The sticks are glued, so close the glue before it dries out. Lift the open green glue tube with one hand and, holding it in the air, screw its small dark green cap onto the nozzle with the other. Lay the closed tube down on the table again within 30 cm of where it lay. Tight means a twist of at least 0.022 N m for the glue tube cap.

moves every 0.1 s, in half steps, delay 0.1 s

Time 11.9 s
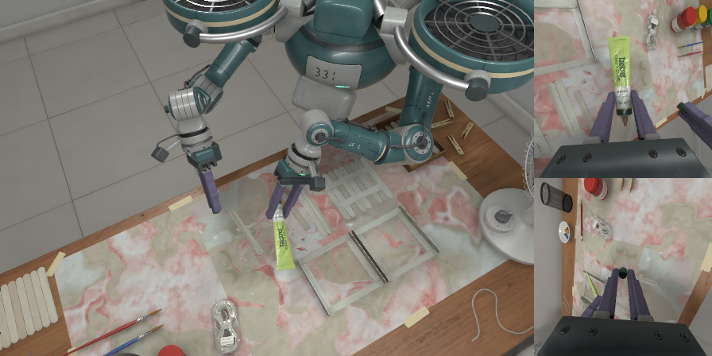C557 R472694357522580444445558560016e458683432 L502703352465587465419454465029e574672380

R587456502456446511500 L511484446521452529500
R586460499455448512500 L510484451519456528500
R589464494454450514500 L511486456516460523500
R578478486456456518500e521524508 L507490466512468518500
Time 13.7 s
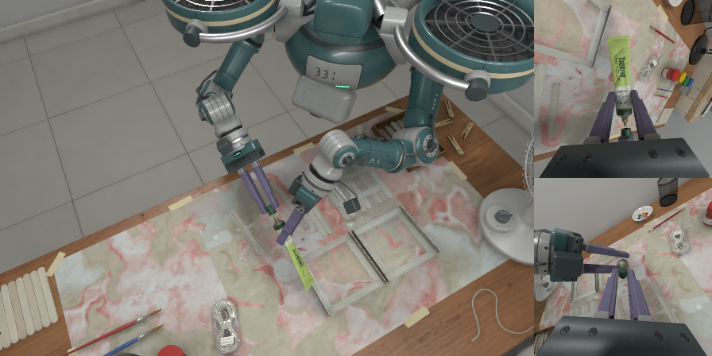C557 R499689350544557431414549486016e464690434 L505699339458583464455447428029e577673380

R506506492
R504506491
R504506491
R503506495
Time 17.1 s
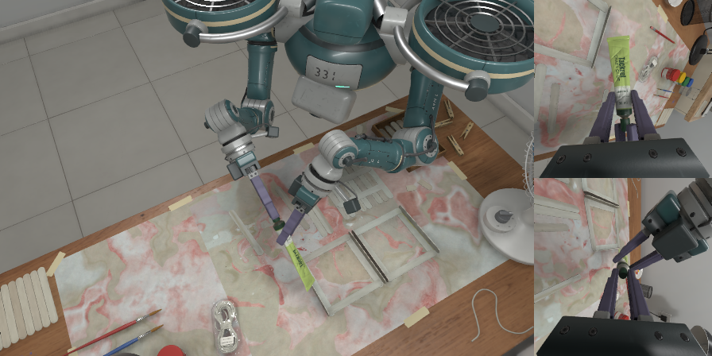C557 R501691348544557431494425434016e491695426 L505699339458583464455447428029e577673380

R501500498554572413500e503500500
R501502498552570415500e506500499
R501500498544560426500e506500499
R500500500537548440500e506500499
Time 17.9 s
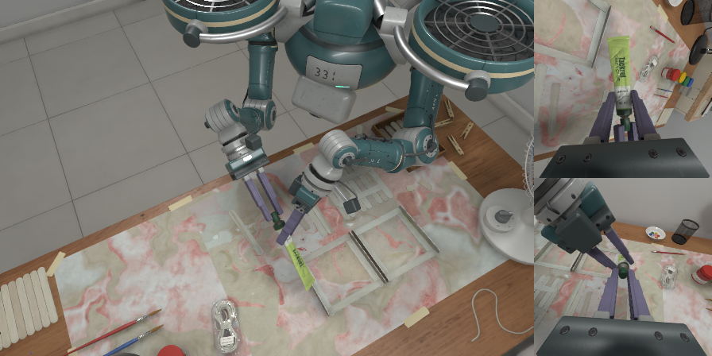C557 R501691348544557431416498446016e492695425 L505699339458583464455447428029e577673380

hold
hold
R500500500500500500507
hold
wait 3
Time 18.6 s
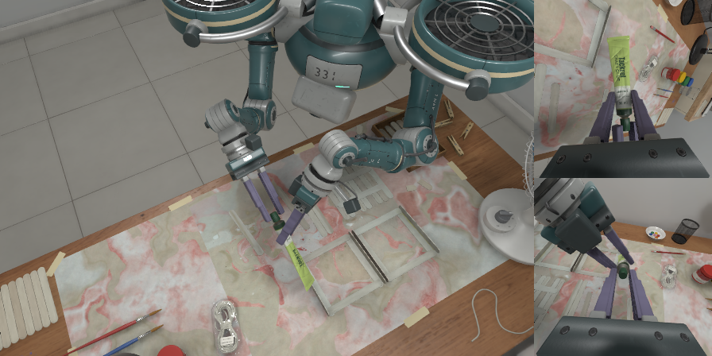C557 R501691348544557431416498446023e493695425 L505699339458583464455447428029e577673380

hold
R498500499493492510500
R498500499482476529500
R500502500470458550500
R500500500457444568500
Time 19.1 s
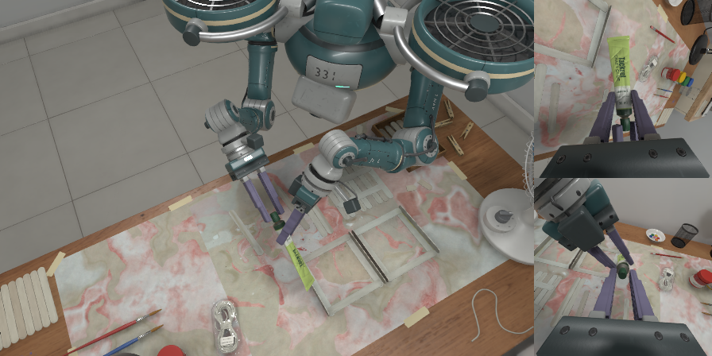C557 R501691348544557431423484438023e489695426 L505699339458583464455447428029e577673380

R500500500451436578500
R500500500448434581500
R500500500449432584500
R500500500449432584500
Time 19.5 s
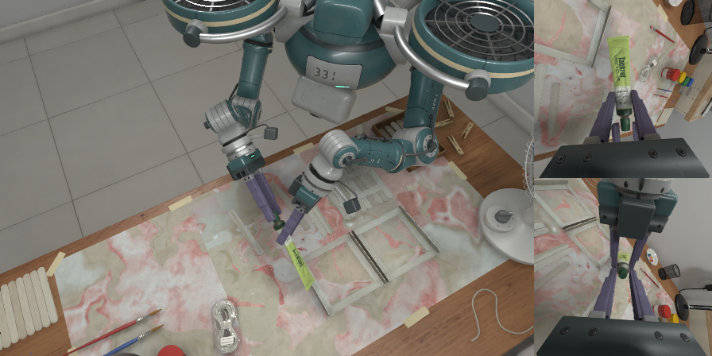C557 R501691347544557430476433430023e479695429 L505699339458583464455447428029e577673380

R500500500450432582500
R500500500448432581500
R500500500447432583500
R500500500447432583500
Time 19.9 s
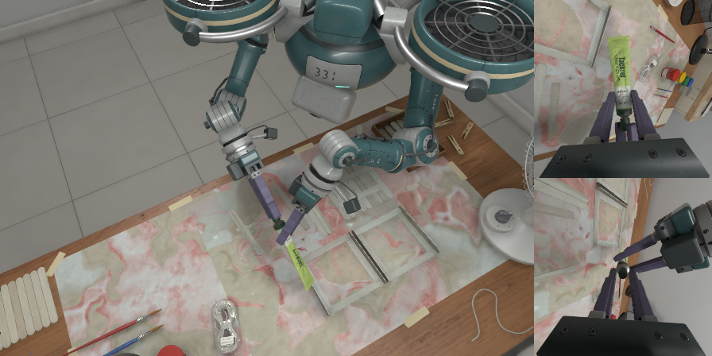C557 R501691347544557430546419464023e470692432 L505699339458583464455447428029e577673380

R500500500449432584500
R499500502450432582500
R500500500450432582500
R500500500450432582500
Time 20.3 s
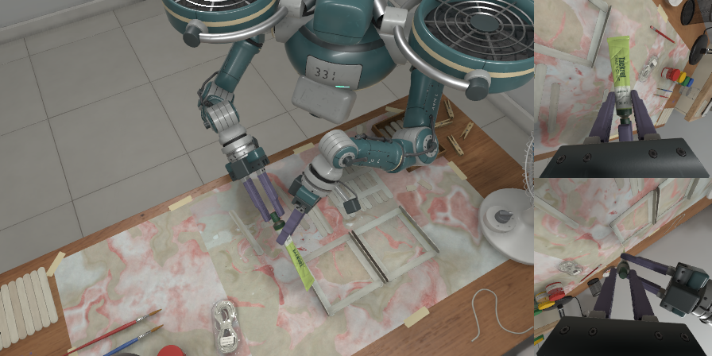C557 R501691348544557431588457520023e462688434 L505699339458583464455447428029e577673380

R500500500449432584500
R500500500447432583500
R500500500447432583500
R500500500447432583500
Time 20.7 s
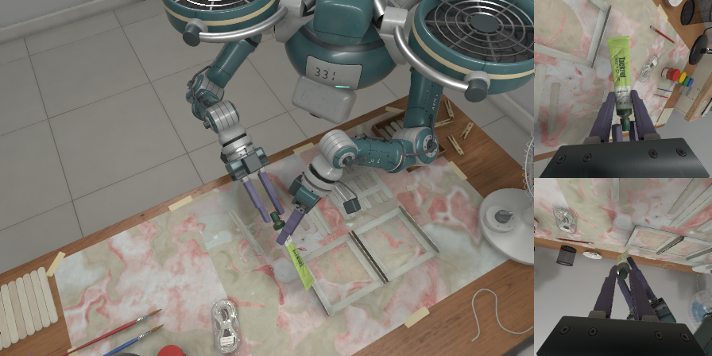C557 R501691347544557431574521564023e456683435 L505699339458583464455447428029e577673380

R500500500452438576500
R500500500461448563500
R500498500473464545500
R500500500487482522500
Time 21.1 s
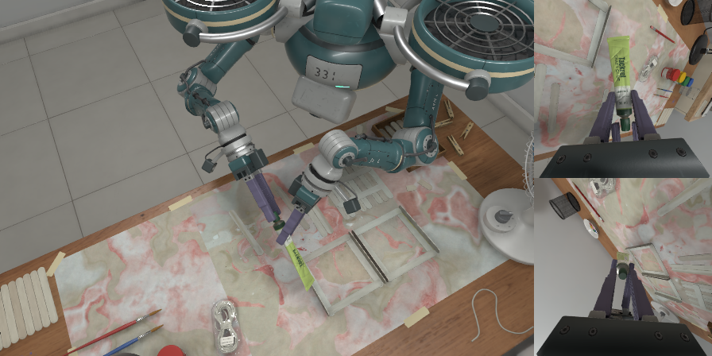C557 R501691347544557431524567570023e453679435 L505699339458583464455447428029e577673380

hold
hold
hold
R500500500500500500497
R500500500500500500496
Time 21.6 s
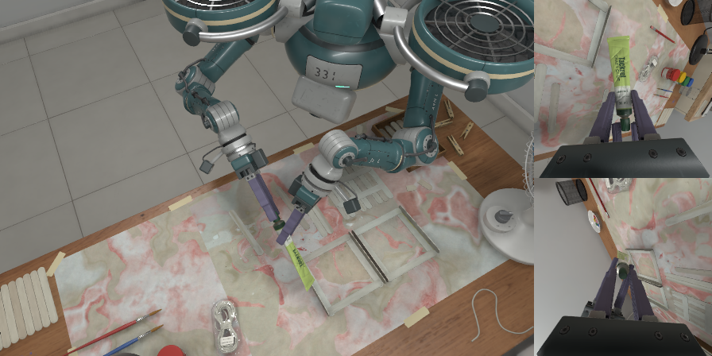C557 R501691347544557431517571569023e453679435 L505699339458583464455447428029e577673380

hold
R500500500500500500497
hold
R500500500500500500497
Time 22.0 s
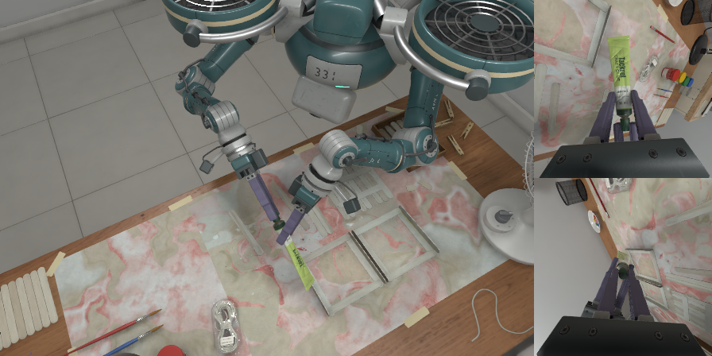C557 R501691347544557431516571569016e453679435 L505699339458583464455447428029e577673380

hold
hold
R500500500502504497500
R500500500512516479500
R500500500525532461500
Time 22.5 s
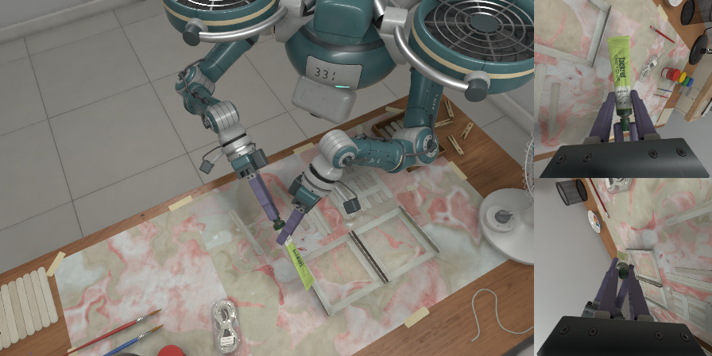C557 R501691347544557430519570569016e453680435 L505699339458583464455447428029e577673380

R500500500538550439500
R500500500547562426500
R500500500551568416500
R500500500552570415500
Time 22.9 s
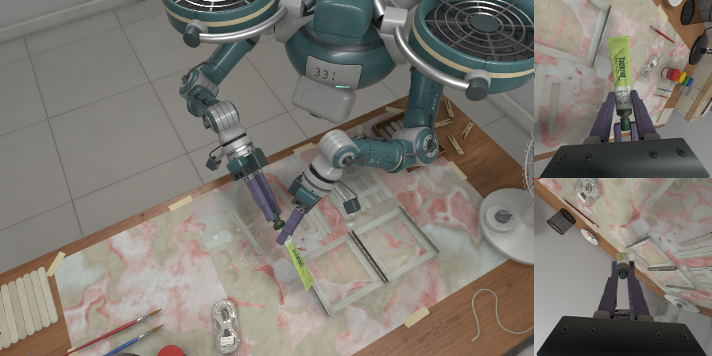C557 R501691348544557431566532568016e456683435 L505699339458583464455447428029e577673380

R500500500554570413500
R500500500552570415500
R500500500552568415500e537528492
R500500500552568415500
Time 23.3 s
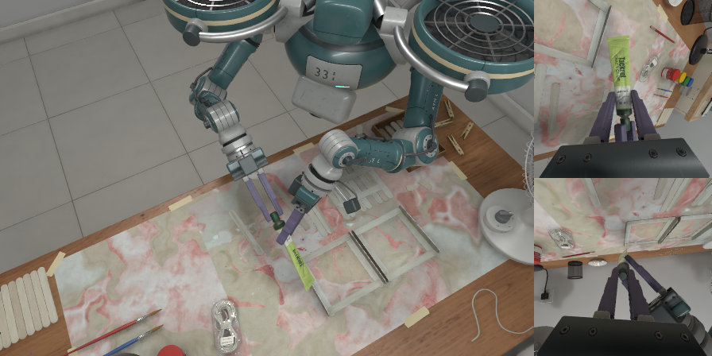C557 R501691348544557430589465528016e462688434 L505699339458583464455447428029e577673380

R500500500554570413500
R498500499554570416500
R498500499553568417500
R498500499552570415500
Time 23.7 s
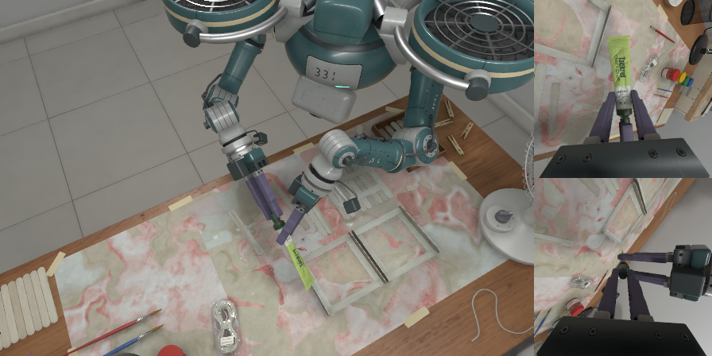C557 R501691348544557431553421469016e470693431 L505699339458583464455447428029e577673380

R500500500552570415500
R500500500552570415500
R501500498552570415500
R501500498551568416500
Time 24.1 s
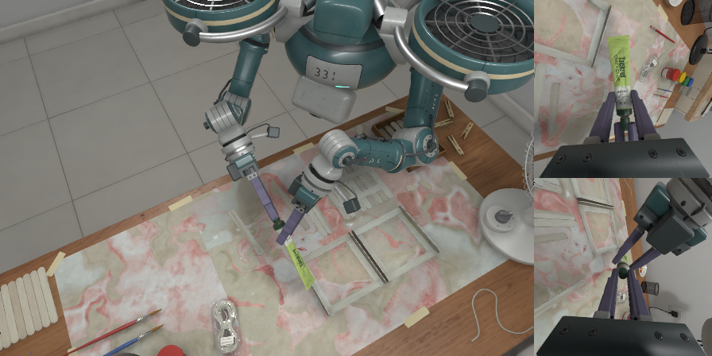C557 R501691347544557431482430431015e480695429 L505699339458583464455447428029e577673380

R500500500547560426500
R500500500540552435500
R500498500531542449500
R500498500525534461500
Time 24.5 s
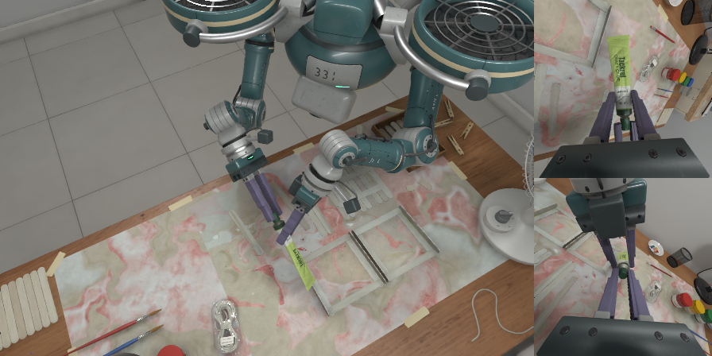C557 R501691347544557431429475434016e488696427 L505699339458583464455447428029e577673380

R500500500518526471500
R500500500513518478500
R500500500506510487500
R500500500503504495496
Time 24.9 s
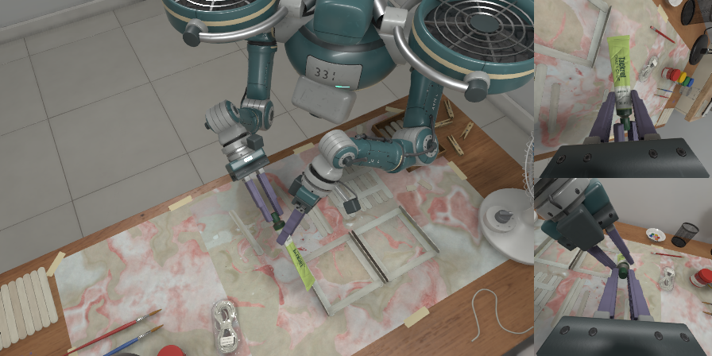C557 R501691347544557431417497445016e492696426 L506699339458584464455447428029e577673380

R500500500500500500508
hold
R500500500500500500500
hold
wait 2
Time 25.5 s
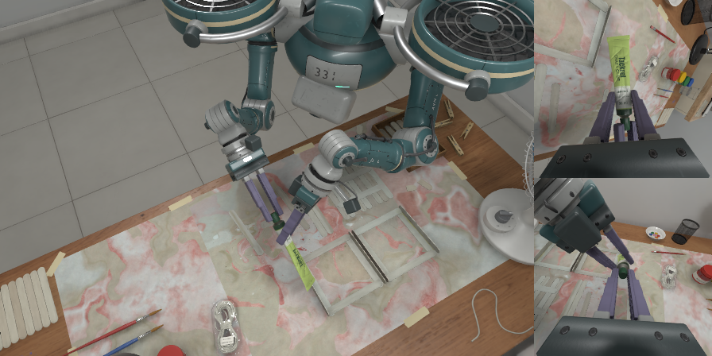C557 R501691348544557430416498445016e492696426 L505699339458584464455447428029e577673380

R501500498500500500518
hold
hold
hold
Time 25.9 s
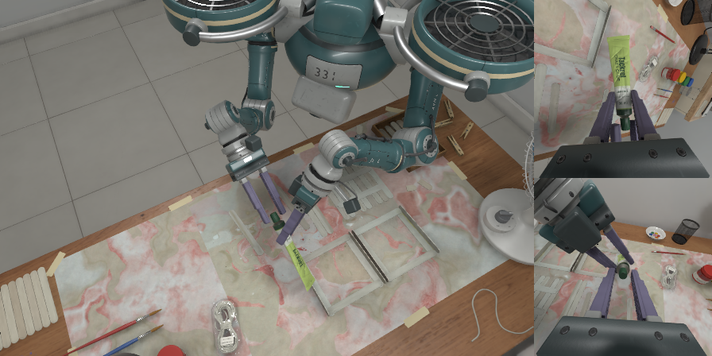C557 R501691347544557430416498445034e492696426 L505699339458583464455447428029e577673380

R494492508
R486480524
R462470537503502507500 L499502502498504496500
R436466543506506516500 L499508509494512488500
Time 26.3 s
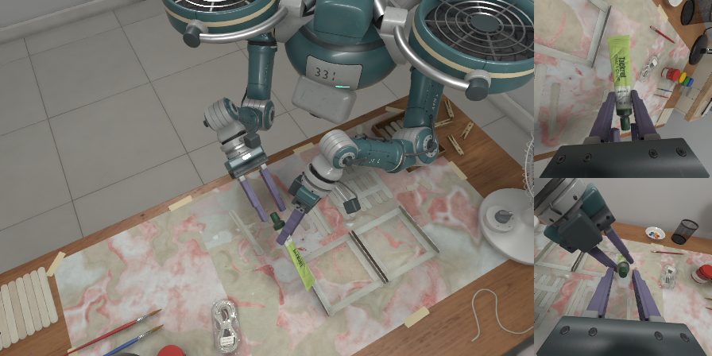C557 R499689350544557430416498446034e490695425 L505699339458583464455447429029e577673379

R410472535512512528500 L499512516490522479500
R391486519517518539500 L501518523486532468500
R384500505521520547500e425458489 L502522526485538462500
R383506496522522552500e426456494 L501524530483540459500
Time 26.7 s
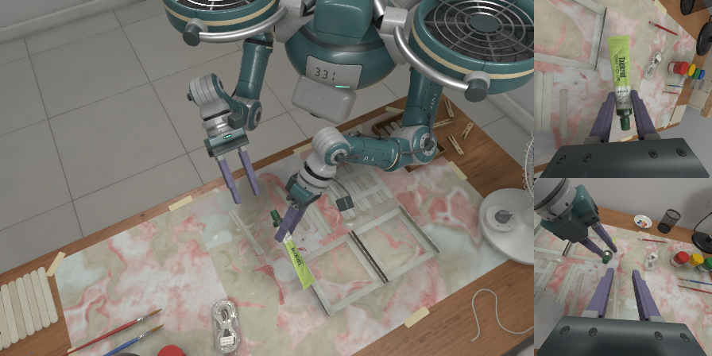C557 R481685356524570433413484453034e477689422 L506702342467587464435451442029e574671379

R390506494522520549500e437456495 L501524530483540459500
R405506492521516544500 L502524528483540459500
R425504496518510534500 L502524526484542460500
R445502498513506526500 L500526527483540461500
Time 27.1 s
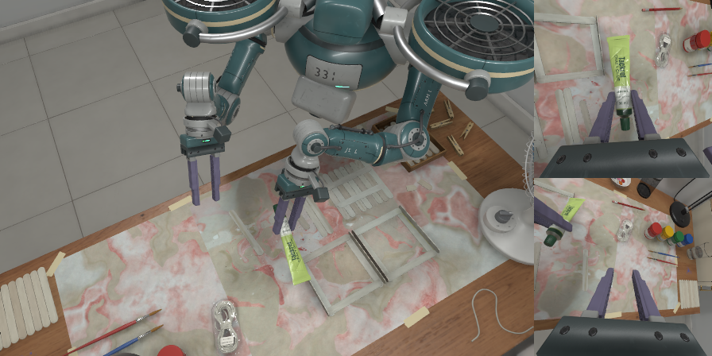C557 R460686354492582443417463459034e467681421 L506707348482590461411468468029e569668380

R462502498510504521500 L500534527483540461500
R475502497507502515500 L500546527484540460500
R487500498504500508500 L501558523487534466500
R493500500 L500570514492524477500
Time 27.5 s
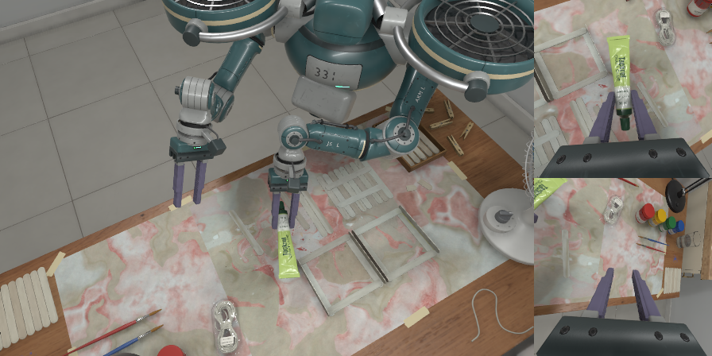C557 R453686354480583449421455458034e466678421 L506715353495589454400493497029e563669383

L500568507495512489500
L500556503
L500540500
L500526500500500500500
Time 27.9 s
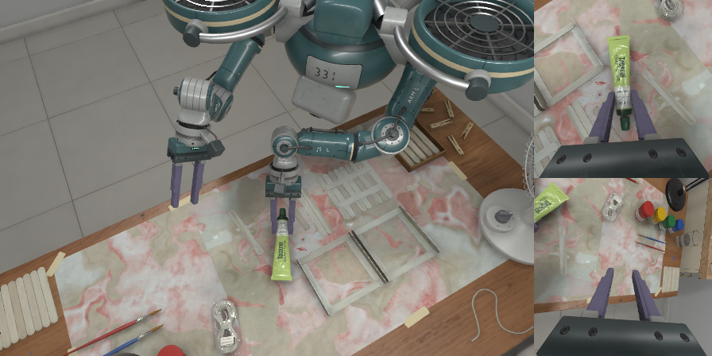C557 R453686354480584449421455458034e465678421 L506727355497588452400500505029e563674386

L500514500
hold
hold
hold
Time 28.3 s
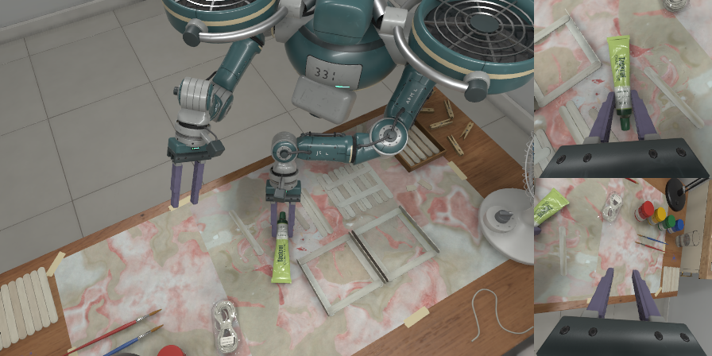C557 R453686354480584449421455458034e465678421 L506730355498588452400500505029e563674386

L500500500500500500521
hold
hold
hold
hold
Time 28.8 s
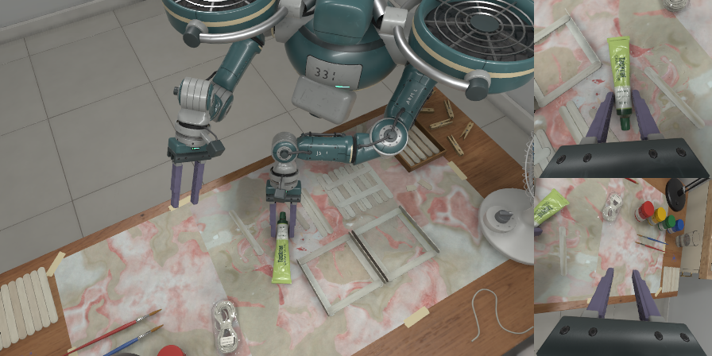C557 R453686354480584449421455458034e465678421 L506730355498588452400500505043e563674386

hold
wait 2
L500488503
L500466510
L500436517
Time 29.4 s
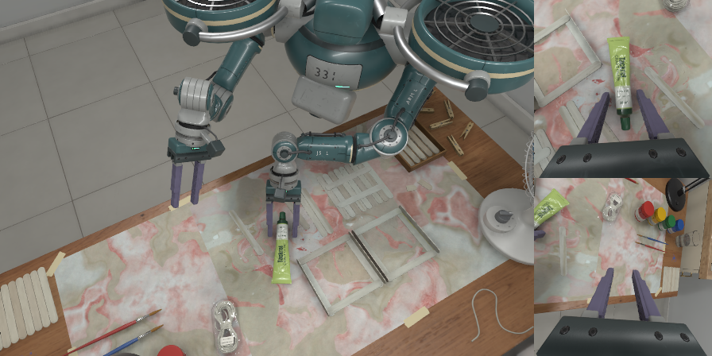C557 R453686354480584449421455458034e465678421 L506728355498588452400500505050e563673385

L500408527
L501402530
L502418528
L502448518
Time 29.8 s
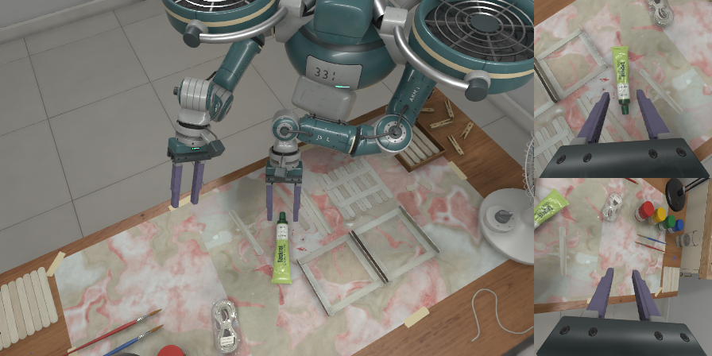C557 R453686354480584449421455458034e465678421 L506711360497587452400500505050e562667383

L501476508
hold
hold
hold
